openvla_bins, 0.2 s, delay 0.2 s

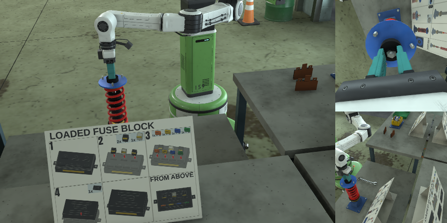R -241 -161 1587, 4 85 52, 12 51 -85, 27. Base. Camera 1079, -4 -85 -53

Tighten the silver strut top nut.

128 128 128 127 104 113 73 128 128 128
